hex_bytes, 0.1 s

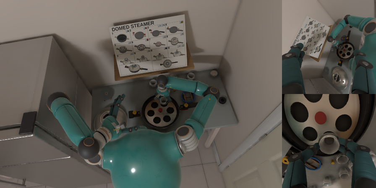R 9 1229 696, 1 100 0, -78 1 62, 44, tips 0 -31 145, 12 30 146, -12 31 146. L -144 744 369, 48 45 76, 37 68 -64, 126, tips 0 75 145, 12 -74 147, -12 -74 147. Base. Camera 2178, -10 85 52, 99 12 0

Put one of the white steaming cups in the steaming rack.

7FD7FF8417E8800800C368007ED80780081280580080D800800800800800800800000800800800800800800800800800800800800
